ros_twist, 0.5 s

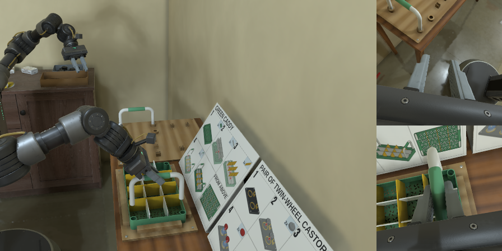R 591 -591 966, 65 -10 -75, -16 -99 0, 18. L 493 287 1063, 20 -69 -69, -96 -27 0, 31. Base. Camera 290 -1487 1606, 36 82 -44, 92 -39 3

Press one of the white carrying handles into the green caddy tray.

right_twist: {linear: {x: -0.007, y: -0.030, z: -0.001}, angular: {x: 0.00, y: 0.00, z: 0.00}}
right_gripper: {position: 0.000}
left_twist: {linear: {x: 0.000, y: 0.000, z: 0.000}, angular: {x: 0.00, y: 0.00, z: 0.00}}
left_gripper: {position: 0.031}
cmd_vel: {linear: {x: 0.000, y: 0.000}, angular: {z: 0.000}}
